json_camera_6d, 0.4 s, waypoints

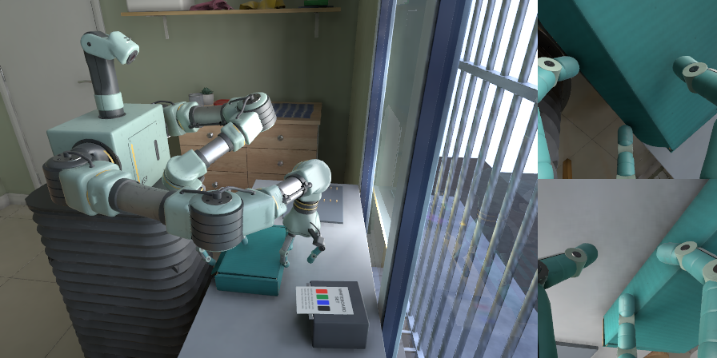R 71 204 916, -12 88 46, -98 -18 10, 63, tips 0 -40 147, 34 20 147, -35 19 147. L -116 184 945, 46 83 32, 87 -35 -34, 97, tips 0 55 147, 48 -30 146, -49 -31 147. Base. Camera 626, -2 -90 -44
{"right": {"position": [0.071, 0.204, 0.916], "rotation": [-0.172, 0.435, -0.884, -0.978, -0.181, 0.102], "gripper": 0.063, "thumb": [0.000, -0.040, 0.147], "index": [0.034, 0.020, 0.147], "middle": [-0.035, 0.019, 0.147]}, "left": {"position": [-0.116, 0.184, 0.945], "rotation": [0.170, -0.432, 0.886, 0.872, -0.353, -0.339], "gripper": 0.097, "thumb": [0.000, 0.055, 0.147], "index": [0.048, -0.030, 0.146], "middle": [-0.049, -0.031, 0.147]}, "base": [0.000, 0.000, 0.000]}

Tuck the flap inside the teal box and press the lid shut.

{"right": {"position": [0.071, 0.204, 0.916], "rotation": [-0.169, 0.434, -0.885, -0.979, -0.180, 0.099], "gripper": 0.065, "thumb": [0.000, -0.039, 0.146], "index": [0.034, 0.020, 0.147], "middle": [-0.035, 0.022, 0.147]}, "left": {"position": [-0.097, 0.182, 0.941], "rotation": [0.164, -0.442, 0.882, 0.867, -0.362, -0.343], "gripper": 0.084, "thumb": [0.000, 0.055, 0.147], "index": [0.047, -0.027, 0.148], "middle": [-0.047, -0.027, 0.147]}, "base": [0.000, 0.000, 0.000]}
